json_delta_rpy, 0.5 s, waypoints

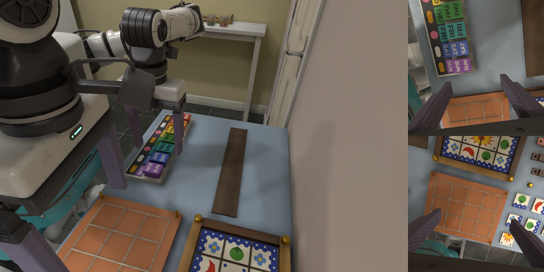R 318 -209 224, 0 0 -100, 0 -100 0, 128. L 318 48 140, 0 -1 -100, 99 -11 0, 89. Base. Camera 474 -357 504, -9 78 -62, 99 14 3

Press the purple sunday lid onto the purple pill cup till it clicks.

{"done": true}
